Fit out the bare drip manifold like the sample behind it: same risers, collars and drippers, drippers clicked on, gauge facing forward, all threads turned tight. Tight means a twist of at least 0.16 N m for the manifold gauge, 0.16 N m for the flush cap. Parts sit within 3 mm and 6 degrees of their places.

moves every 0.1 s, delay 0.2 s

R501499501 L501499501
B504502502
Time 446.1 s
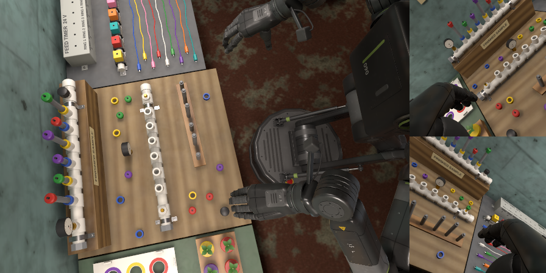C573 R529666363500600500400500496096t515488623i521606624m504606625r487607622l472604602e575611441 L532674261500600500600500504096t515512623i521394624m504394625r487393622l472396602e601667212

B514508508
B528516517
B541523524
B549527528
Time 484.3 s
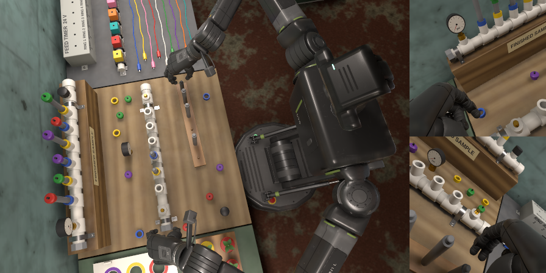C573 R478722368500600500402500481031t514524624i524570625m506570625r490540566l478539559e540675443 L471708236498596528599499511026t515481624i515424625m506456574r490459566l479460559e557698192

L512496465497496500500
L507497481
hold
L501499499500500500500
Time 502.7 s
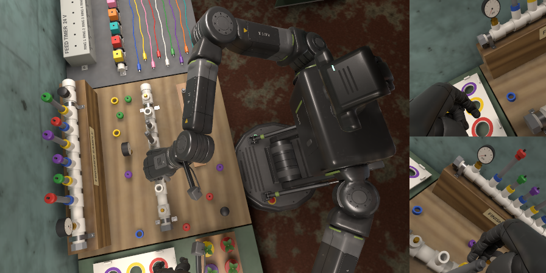C573 R466701275500600500402501481008t515534624i524557625m506558625r491540558l478541553e506649358 L476707217496597524598500519026t515481624i515424625m506456574r490459566l479460559e569695186

Rt500507498i499496499m500496498r500501499
Rr500502499
hold
hold
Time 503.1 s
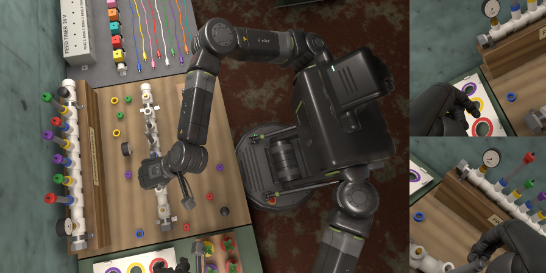C573 R464703273500600500402500481008t515534624i524557625m506558625r490541557l478542551e505651356 L476707218496597524598500519026t515481624i515424625m506456574r490459566l479460559e569695186

hold
R500499501
R498499500
R495499499
R494499499
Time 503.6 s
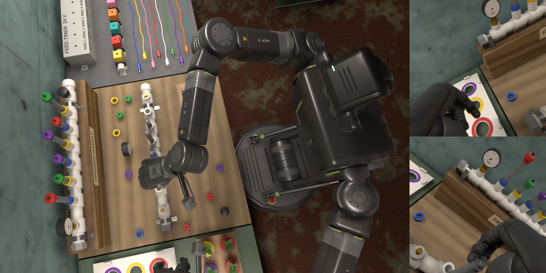C573 R464703273500600500402500481009t515534624i523557625m506558625r490543556l478542551e505651356 L476707217496597524598500519026t515481624i515424625m506456574r490459566l479460559e569695186

R494499499
R495500499
R495500499
R497501500
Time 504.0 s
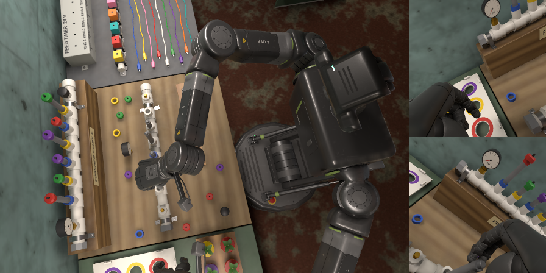C573 R462704272500600500402500481009t515534624i523557625m506558625r490543556l478542551e505652355 L476707217496597524598500519026t515481624i515424625m506456574r490459566l479460559e569695186

R499503501
R500504501
R501505501
R501505501
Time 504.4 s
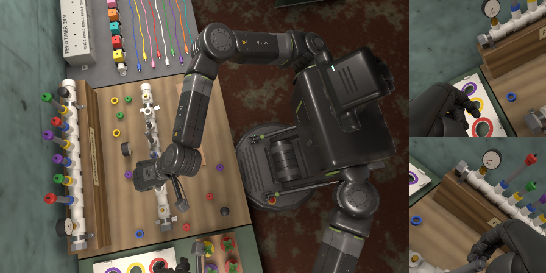C573 R460704272500600500402500481009t515534624i523557625m506558625r490543556l478542551e505653354 L476707217496597524598500519026t515481624i515424625m506456574r490459566l479460559e569695186

R502506501
R501505501
R502505500
R502505500
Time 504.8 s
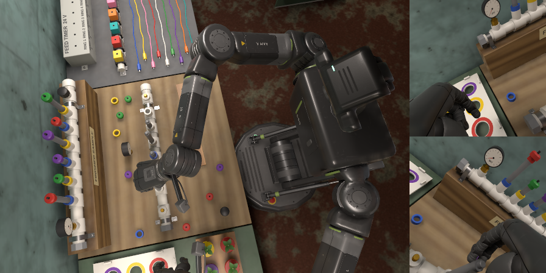C573 R460707272500600500402500481009t515534624i523557625m506558625r490543556l478542551e504654354 L476707217496597524598500519026t515481624i515424625m506456574r490459566l479460559e569695186

R502506500
R501505501
R501503501
R501501501
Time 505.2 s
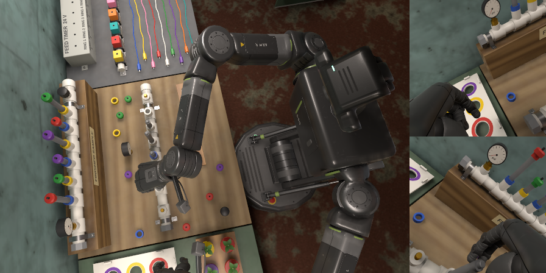C573 R461709271500600500402500481009t515534624i523557625m506558625r490543556l478542551e504655354 L476707217496597524598500519026t515481624i515424625m506456574r490459566l479460559e569695186

hold
hold
hold
R501499501t500505499i500498499m500497499
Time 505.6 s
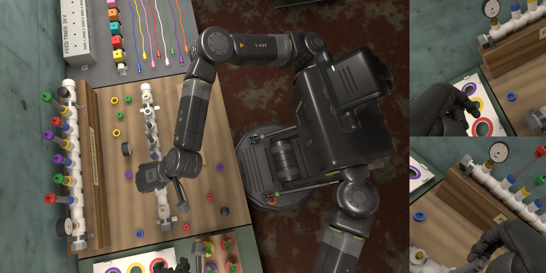C573 R461711271500600500402500481009t515534624i523557625m506558625r490543556l478542551e504656354 L476707217496597524598500519026t515481624i515424625m506456574r490459566l479460559e569695186

R501500501t500501500i500499500m500499500
Rt500499500i500501500m500501500
Rt500499500i500502500m500502500
Rt500498500i500503500m500502500
Rt500498500i500503500m500503500
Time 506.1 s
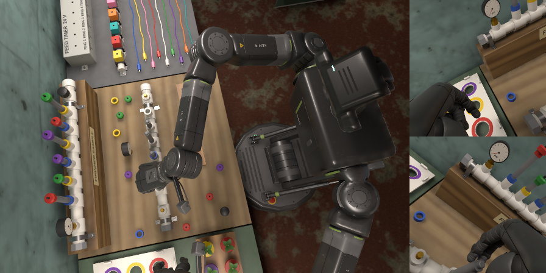C573 R461711271500600500402500481011t515532625i524558625m506559626r490543556l478542551e504656354 L476707217496597524598500519026t515481624i515424625m506456574r490459566l479460559e569695186

Rt500494500i500507500m500507500r500499502l500499501
Ri500507500m500507500r500500504l500500503
Ri500506500r500499504l500499503
R501499502r500498506l501498506
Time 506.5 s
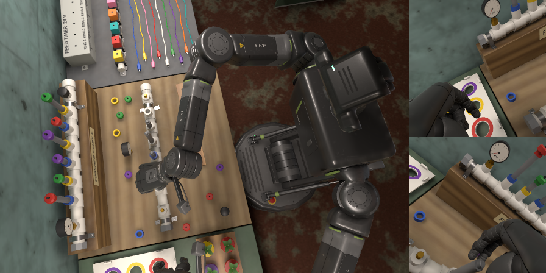C573 R461711271500600500402500481021t514528625i524563625m506564626r490542557l478541552e504656354 L476707217496597524598500519026t515481624i515424625m506456574r490459566l479460559e569695186

Rr500498505
Rt501500500r500499505l500500503
Rr500500502l500500502
Rr500500502
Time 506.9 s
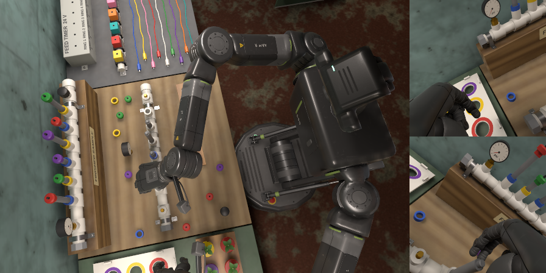C573 R461711271500600500402500481027t514526625i524568625m506568626r490540564l479539558e504656354 L476707217496597524598500519026t515481624i515424625m506456574r490459566l479460559e569695186

Rr500500501
R501492501 L501499501500504500500
R501481501e504492499 L500499501500511500500
R504470500e507485497 L500498501500517500500
R508466499500499500500 L500498501500520501500
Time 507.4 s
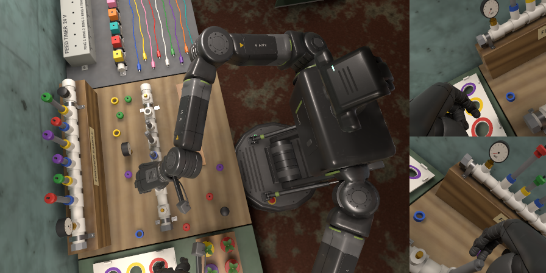C573 R461709271500600500402500481027t515526625i524568625m506568626r490540566l478540559e504655354 L476707217497597524599500514026t515481624i515424625m506456574r490459566l479460559e569695186

R519474495500498500500t500495500i500505500m500505500 L500497501500520501500
R532492492500497500500t500490500i500510500m500510500 L500500502500519500500
R543509488500495500500 L499499502500519500500
R548519486500494500500i500505500e504497492 L500499502500520500500
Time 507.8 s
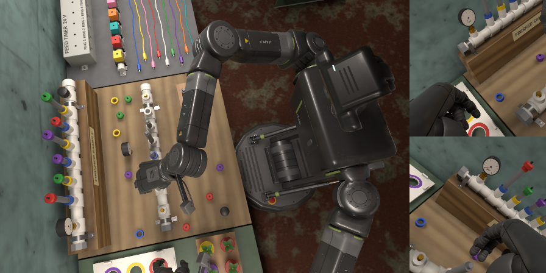C573 R465699270500600500402500480032t515524625i524570625m507570626r490540566l478540559e506650354 L476707217502597524600500491026t515481624i515424625m506456574r490459566l479460559e567695187

R550525485500493499500e502503487 L500498501500516500500
R550527485500493500500e497515485 L501498501500509500500
R550528486500493500500e490532485 Le499499501
R550529486500493500500e489542482
